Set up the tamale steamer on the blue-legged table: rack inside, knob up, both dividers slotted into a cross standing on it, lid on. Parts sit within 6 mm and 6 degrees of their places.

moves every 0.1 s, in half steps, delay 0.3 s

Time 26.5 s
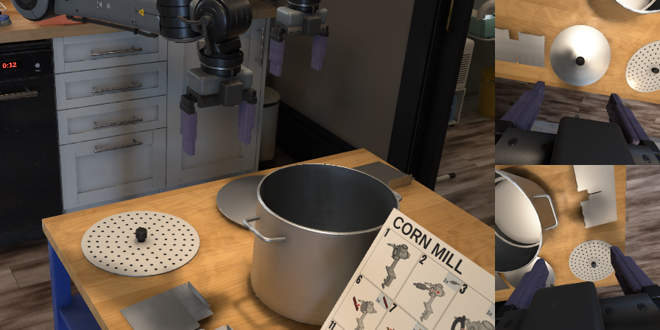C526 R497619510500600500414500449094e418568554 L535613596500600500414500449094e478566665

hold
B501504503
B504515511
B508529521
B511541530
B514550537
B515555541
B515556541
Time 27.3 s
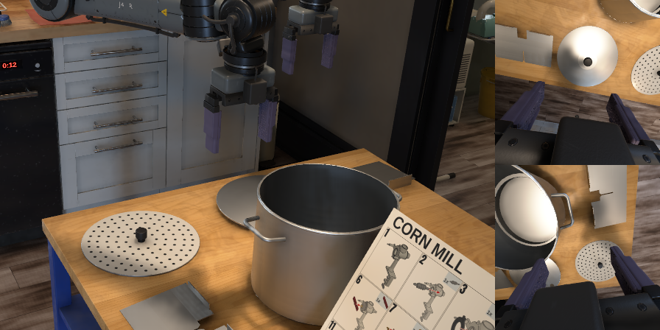C526 R510619515500600500417500445094e426568555 L544613602500600500416500445094e483566668

B514553539
B512546534
B509535526
B506522517
B502509507
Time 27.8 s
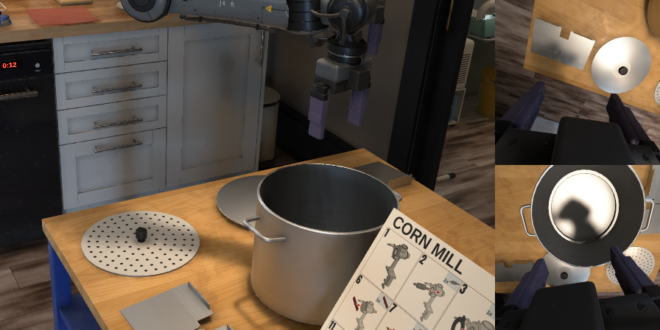C526 R553618537500600500426500433094e464568563 L574613628500600500426500433094e502566683

hold
hold
hold
hold
hold
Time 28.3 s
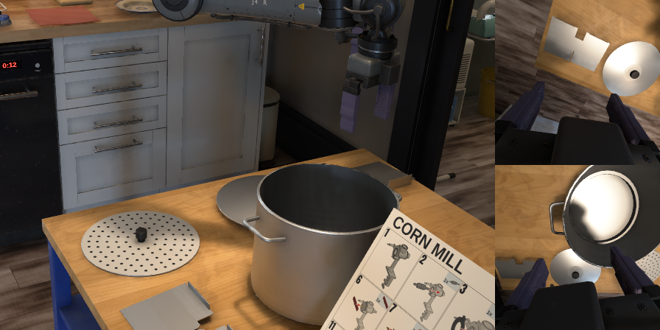C526 R564619544500600500429500430094e477568568 L581613636500600500429500430094e509566690

hold
R500504500 L500504500
R500518500e500518500 L500518500e500518500
R500532500e500536500 L500532500e500536500
R500538500e500542500 L500538500e501542501
R500532500e500534500 L500532500e501534501
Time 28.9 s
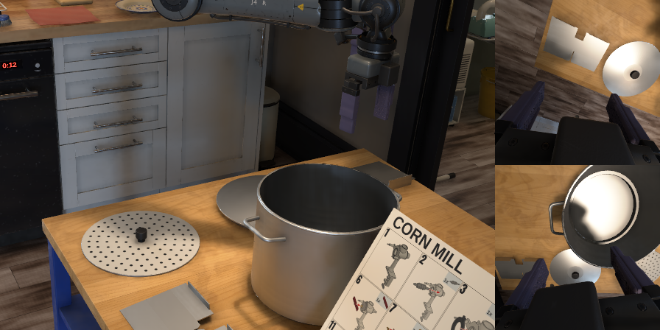C526 R564619544500600500429500430094e477568568 L581614636500600500429500430094e508566690

R500518500e500520500 L500518500e500520500
R500506500
hold
hold
L500502500
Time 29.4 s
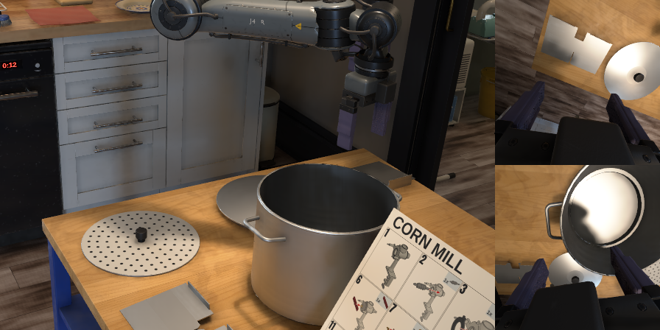C526 R564627544500600500429500430094e477577568 L581622637500600500429500430094e509575690

R500500500500500500460
R484502502500500500460 L491508494
R462508502500500500460 L477522486
R434514505 L460538478
R412518507500500500460 L449550470
R400520509 L440558464
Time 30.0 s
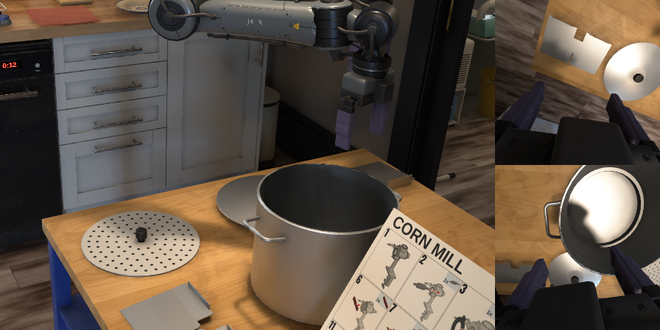C526 R562627544500600500429500430094e475578568 L580623636500600500429500430094e508575690

R396522510500498500500 L433560460
R396520510 L433562460
R394520512 L434562459
R393522510 L434562459
R394524509 L434562459
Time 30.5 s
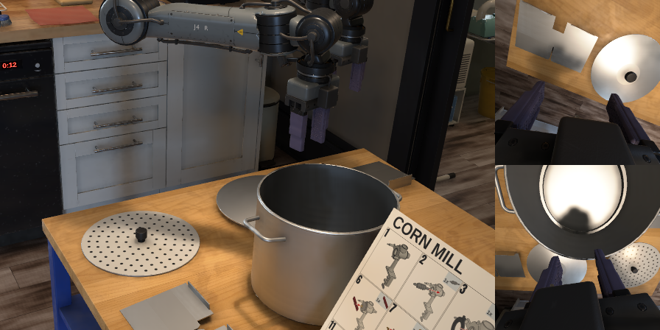C526 R536633547501600500430500429050e452583574 L564638626500600500429501430094e510572698

R397530509 L437560461
R400536509 L441556463
R403546509499498501500 L453544471
R408556509 L466532478
R414564509 L480518486
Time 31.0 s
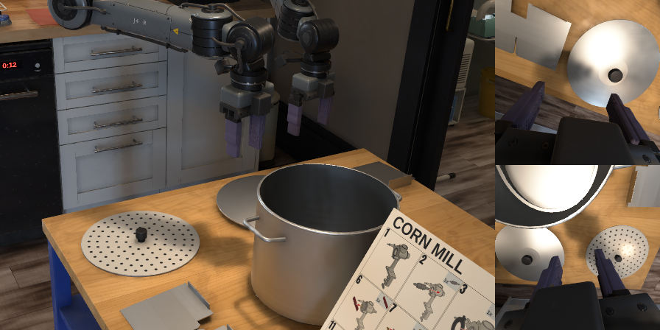C526 R507640549501600500429500429050e426580585 L546655615500600500429501430094e519575697

R417568508 L491506494
R418570507500498500500
R418570507
R421568507
R424564507
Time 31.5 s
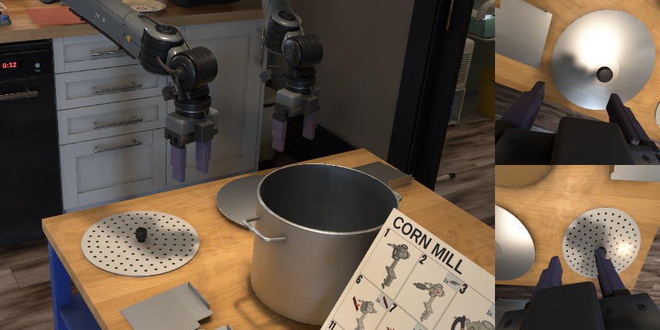C526 R482656551500600500430500428050e412573600 L539662611500600500429500430094e520577693

R438552507e499492518
R455538504500500500500
R475522503 L501500501
R489508500
hold
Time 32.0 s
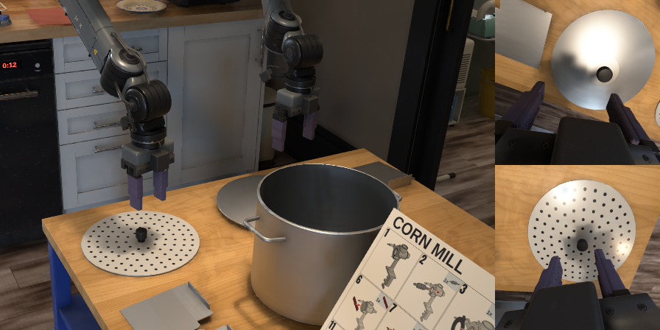C526 R462673553500600500431500428050e410569608 L539662611500600500429500430094e520577693

hold
R500502500
R500518500
R503534500
R503550500501500501500
R501558499
